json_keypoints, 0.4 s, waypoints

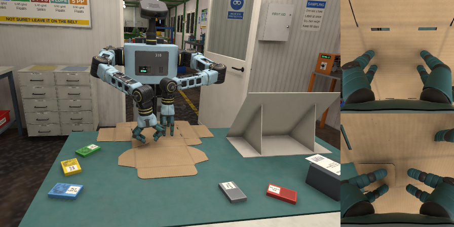R 574 -46 872, 0 14 -99, 0 99 14, 34, tips 19 -25 109, 19 25 109, -19 25 109, -19 -25 110. L 446 47 876, 0 0 -100, 100 0 0, 94, tips 19 55 131, 19 -55 131, -19 -55 131, -19 54 131. Base. Camera 1522 -133 1347, -93 17 -34, 16 99 4
{"right": {"points": [574.0, -63.1, 990.4, 573.7, -73.0, 867.8, 573.7, -19.7, 875.3], "thumb": [18.5, -24.8, 109.0], "index": [18.6, 25.2, 109.4], "middle": [-18.6, 25.2, 109.5], "ring": [-18.6, -25.3, 109.8]}, "left": {"points": [446.0, 47.2, 995.6, 502.8, 46.4, 875.6, 389.1, 47.0, 875.7], "thumb": [18.8, 55.1, 130.9], "index": [18.6, -54.8, 130.8], "middle": [-18.6, -54.7, 130.8], "ring": [-18.6, 54.5, 131.1]}, "base": [0.0, 0.0, 0.000]}

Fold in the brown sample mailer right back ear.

{"right": {"points": [577.5, -67.3, 1016.4, 582.6, -78.7, 895.1, 582.5, -35.4, 898.8], "thumb": [18.5, -19.8, 109.0], "index": [18.6, 20.2, 108.4], "middle": [-18.6, 20.2, 108.5], "ring": [-18.6, -21.2, 108.8]}, "left": {"points": [450.5, 47.6, 986.2, 495.4, 47.3, 864.4, 396.7, 48.3, 868.1], "thumb": [17.9, 51.1, 131.9], "index": [18.6, -54.1, 131.0], "middle": [-18.6, -54.2, 131.0], "ring": [-18.6, 53.4, 132.0]}, "base": [0.0, -0.2, 0.000]}
